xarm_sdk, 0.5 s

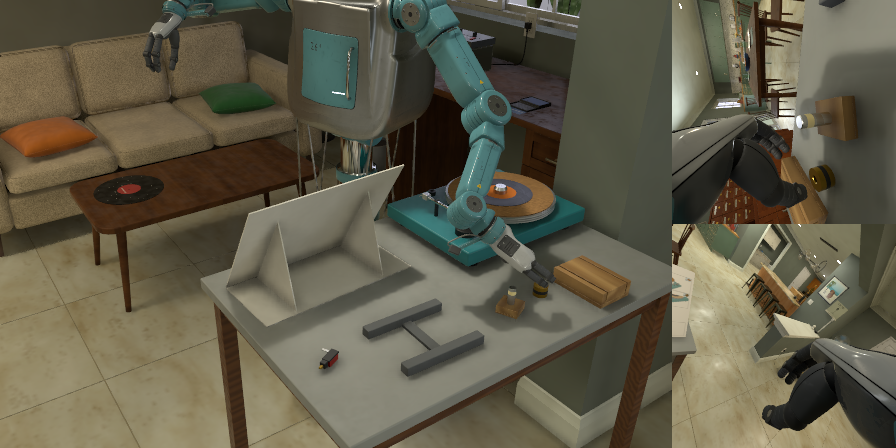R 437 -293 430, 17 4 -98, 95 25 18, 44, tips 15 17 124, 21 77 125, 4 77 125. L 189 691 72, -67 23 -71, -33 -94 1, 50, tips 15 -14 125, 21 -80 126, 4 -80 126. Base. Camera 1448 1234 904, -65 -59 -47, -67 74 -1
right.set_servo_cartesian([437.5, -293.4, 430.3, 169.9, 0.0, 104.6])
right.set_gripper_position(392)
right.move_thumb(15.3, 17.4, 124.0)
right.move_index(21.1, 76.7, 125.4)
right.move_middle(4.3, 76.7, 125.1)
left.set_servo_cartesian([188.9, 690.8, 72.2, 179.4, 45.2, -20.0])
left.set_gripper_position(447)
left.move_thumb(15.1, -14.1, 124.6)
left.move_index(21.1, -79.6, 125.6)
left.move_middle(4.1, -79.7, 125.5)
base.move(0.0, 0.0, 0.0)

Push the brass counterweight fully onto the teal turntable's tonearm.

right.set_servo_cartesian([437.3, -293.4, 430.3, 169.9, 0.0, 104.6])
right.move_thumb(15.4, 17.3, 124.0)
right.move_index(21.2, 77.0, 125.3)
right.move_middle(4.3, 76.6, 125.2)
left.set_servo_cartesian([183.6, 687.3, 58.6, 179.5, 45.4, -19.8])
left.set_gripper_position(448)
left.move_thumb(15.1, -13.9, 124.6)
left.move_index(21.0, -79.7, 125.6)
base.move(0.1, 0.0, 0.0)
